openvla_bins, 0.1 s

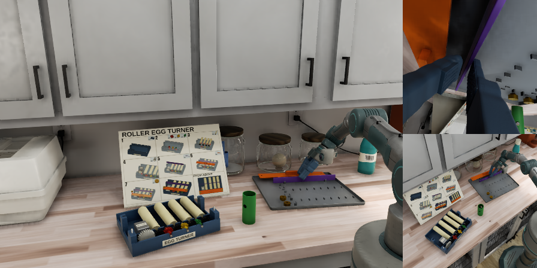R 486 204 1539, -59 79 16, 8 26 -96, 13. Base. Camera 648, -2 -96 -26

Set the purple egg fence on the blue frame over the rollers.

128 129 129 128 128 128 36 128 128 128
